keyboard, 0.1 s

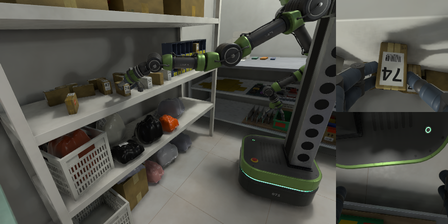R 826 668 1242, 0 100 0, -92 0 40, 126, tips 0 -75 146, 12 74 147, -12 74 147. L -241 243 888, -53 59 61, -75 0 -66, 35, tips 0 26 145, 12 -26 146, -12 -26 146. Base. Camera 1114, -2 41 91, 100 6 0

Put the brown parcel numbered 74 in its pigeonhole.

L> d1 r10 w1 x15
